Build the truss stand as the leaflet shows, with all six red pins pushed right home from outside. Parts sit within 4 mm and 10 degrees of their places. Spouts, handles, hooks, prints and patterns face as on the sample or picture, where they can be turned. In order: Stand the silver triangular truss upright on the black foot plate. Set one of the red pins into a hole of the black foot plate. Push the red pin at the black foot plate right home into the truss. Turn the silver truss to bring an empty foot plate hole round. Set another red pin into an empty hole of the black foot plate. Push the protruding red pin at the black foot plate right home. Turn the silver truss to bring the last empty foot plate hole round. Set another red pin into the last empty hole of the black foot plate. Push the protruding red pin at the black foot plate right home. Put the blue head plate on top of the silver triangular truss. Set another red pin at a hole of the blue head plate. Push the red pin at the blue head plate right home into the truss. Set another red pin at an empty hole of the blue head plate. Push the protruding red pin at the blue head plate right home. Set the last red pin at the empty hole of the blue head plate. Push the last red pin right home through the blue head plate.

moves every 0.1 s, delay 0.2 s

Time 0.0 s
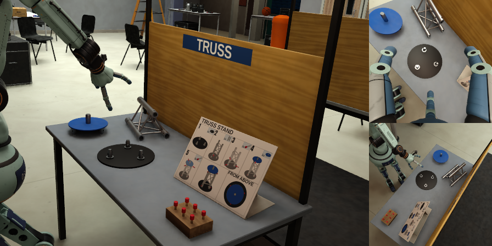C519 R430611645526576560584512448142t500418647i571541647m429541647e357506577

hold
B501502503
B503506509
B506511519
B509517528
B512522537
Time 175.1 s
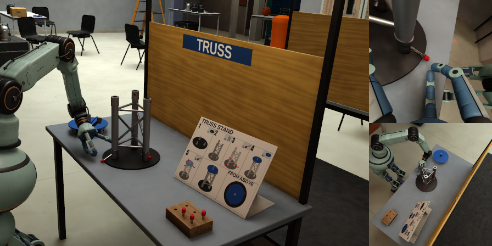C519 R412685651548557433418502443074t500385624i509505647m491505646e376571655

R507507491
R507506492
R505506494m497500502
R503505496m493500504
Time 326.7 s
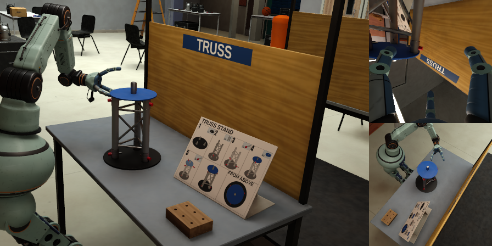C519 R425621707597507477524470592142t500418646i571541647m429541647e366541677

done
